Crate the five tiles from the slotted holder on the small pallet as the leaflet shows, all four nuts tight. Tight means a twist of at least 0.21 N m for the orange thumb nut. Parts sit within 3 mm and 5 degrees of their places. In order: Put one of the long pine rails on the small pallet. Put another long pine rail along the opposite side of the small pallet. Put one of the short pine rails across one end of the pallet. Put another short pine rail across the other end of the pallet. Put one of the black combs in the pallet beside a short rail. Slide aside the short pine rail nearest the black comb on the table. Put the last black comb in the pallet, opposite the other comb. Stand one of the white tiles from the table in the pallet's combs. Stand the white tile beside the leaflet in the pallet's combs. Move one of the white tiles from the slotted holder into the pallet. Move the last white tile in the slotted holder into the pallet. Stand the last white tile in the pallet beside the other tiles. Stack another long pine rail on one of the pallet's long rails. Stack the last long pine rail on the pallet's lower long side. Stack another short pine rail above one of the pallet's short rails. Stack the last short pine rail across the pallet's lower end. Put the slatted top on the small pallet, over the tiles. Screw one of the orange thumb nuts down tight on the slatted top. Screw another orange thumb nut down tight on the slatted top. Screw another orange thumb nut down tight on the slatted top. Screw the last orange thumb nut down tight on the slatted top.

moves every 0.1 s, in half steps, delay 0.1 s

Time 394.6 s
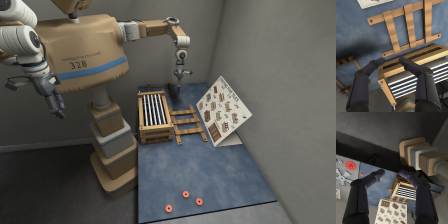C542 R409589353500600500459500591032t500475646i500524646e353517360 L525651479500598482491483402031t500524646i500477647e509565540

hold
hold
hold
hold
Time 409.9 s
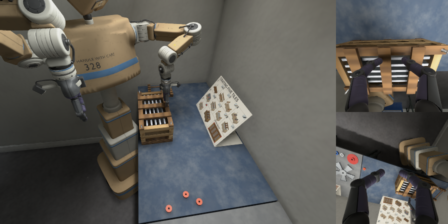C542 R433590350499600500458500591032t500475646i500524646e378517357 L505651443499600500518500402044t500530646i500470647e538558476

hold
hold
hold
hold
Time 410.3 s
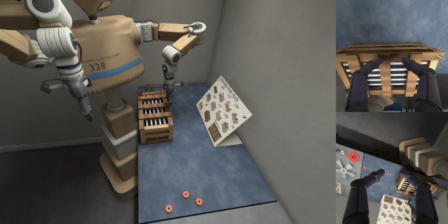C542 R434589350500600500457500590032t500475646i500524646e380517356 L505650443500600500518500402044t500530646i500470647e541558475

hold
hold
hold
hold
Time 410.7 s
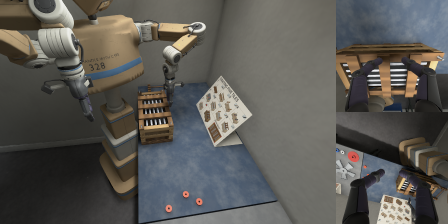C542 R435590350500600500457500590032t500475646i500524646e381517356 L507651443500600500518500402044t500530646i500470647e541559476

hold
hold
L517498520500488500500t500498500i500502500e506484523
L539498540500474500500t500497500i500506499e513484557
